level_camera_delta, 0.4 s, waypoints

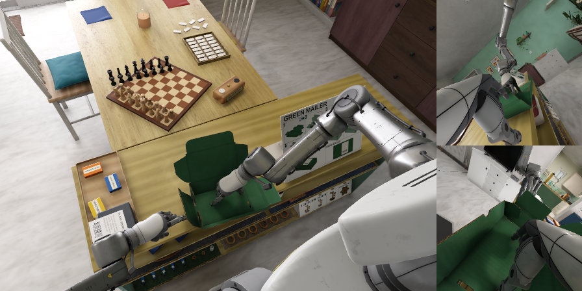R 96 1015 462, -1 100 0, -92 0 -38, 73, tips 9 -10 132, 15 112 134, 7 47 81, -11 43 72. L -94 962 330, 48 80 34, -66 59 -46, 50, tips 11 -5 134, 16 -97 136, 6 -47 80, -11 -43 71. Base. Camera 1779, 5 82 58, 100 -6 0

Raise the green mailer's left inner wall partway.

R502507499499499502485t501505501i502498501m500500500r500500500 L532482540494524510501t500500500i500498500m500500500r500500500 B500499500
